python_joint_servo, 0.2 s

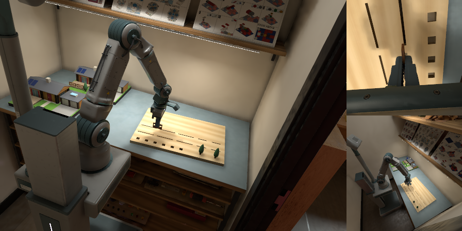R joints 10 23 -16 126 15 31 -131, 428 -160 95, 4 1 -100, -100 -7 -4, 3. Torso joints 546. Base. Camera -570 -437 854, 82 17 -55, 29 -94 15
arm.servo_j([0.178, 0.393, -0.282, 2.203, 0.256, 0.542, -2.294])
arm.gripper.move(0.003)
torso.move(0.546)
base.move(0.000, 0.000, 0.000)

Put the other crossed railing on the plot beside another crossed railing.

arm.servo_j([0.049, 0.343, -0.282, 2.279, 0.252, 0.511, -2.170])
arm.gripper.move(0.000)
